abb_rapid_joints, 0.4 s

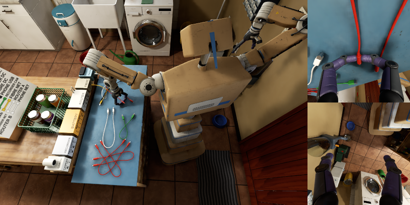R joints 11 131 7 130 -73 42 45, 227 -439 265, 0 0 -100, 0 100 0, 126, tips 0 -74 146, 0 74 147. L joints -46 130 -16 117 -22 14 -106, 186 464 -2, -21 -14 -97, 56 -83 0, 7, tips 0 13 129, 0 -11 129. Torso joints 567. Base. Camera -453 344 1077, 47 -9 -88, -24 -97 -3
T_ROB_R: MoveAbsJ [10.8,131.1,6.5,129.5,-73.5,41.8,44.5], vmax, fine, tool0;
T_ROB_R: g_MoveTo 126.1;
T_ROB_R: Set_thumb [0.0,-74.4,146.1];
T_ROB_R: Set_index [0.0,73.6,146.7];
T_ROB_L: MoveAbsJ [-45.7,129.6,-16.3,117.3,-22.0,14.0,-106.3], vmax, fine, tool0;
T_ROB_L: g_MoveTo 6.9;
T_ROB_L: Set_thumb [0.0,12.6,128.7];
T_ROB_L: Set_index [0.0,-10.9,129.4];
Set_torso [567.5];
Set_base [0.0,0.0,0.0];

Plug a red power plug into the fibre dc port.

T_ROB_L: MoveAbsJ [-33.1,129.3,-22.9,118.8,-24.3,19.6,-97.7], vmax, fine, tool0;
T_ROB_L: g_MoveTo 0.0;
T_ROB_L: Set_thumb [0.0,6.6,126.0];
T_ROB_L: Set_index [0.0,-0.9,124.5];
